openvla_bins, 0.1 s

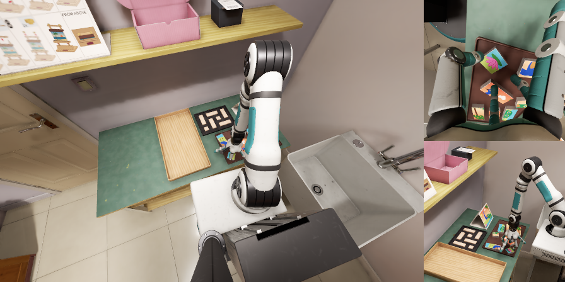R 138 77 960, 0 50 87, 31 -82 48, 71, tips 0 -43 147, 112 -36 130, 25 35 147, -25 35 147, -113 -37 129. Base. Camera 938, 0 -50 -87

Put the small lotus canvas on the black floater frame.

128 129 131 128 128 128 114 128 128 128 128 128 128 128 128 128 128 128 128 128 128 128 128 128 128
